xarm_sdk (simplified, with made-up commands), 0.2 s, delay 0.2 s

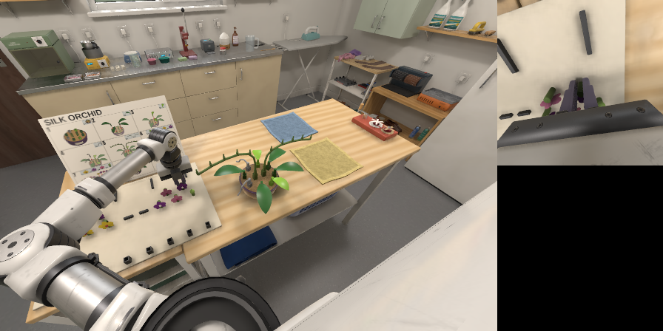R 770 0 31, 1 1 -100, -1 -100 -1, 12. Base. Camera 242 -36 606, 62 -31 -72, -45 -89 0
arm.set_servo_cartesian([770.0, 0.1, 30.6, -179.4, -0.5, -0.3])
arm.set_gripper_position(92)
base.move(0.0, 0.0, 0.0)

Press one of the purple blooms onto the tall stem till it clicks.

arm.set_servo_cartesian([759.9, -20.2, 87.8, -179.4, -0.5, -0.3])
arm.set_gripper_position(0)
base.move(-0.1, 0.2, 0.0)
